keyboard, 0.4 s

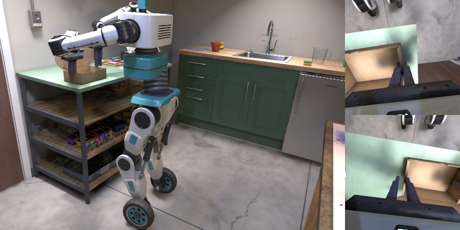R -492 369 1815, -7 99 11, -48 6 -87, 22. L -603 420 1614, -11 99 6, -48 0 -88, 9. Base. Camera 1307, 2 37 93, 100 -5 0

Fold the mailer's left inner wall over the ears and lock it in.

L> r3 s1 z13
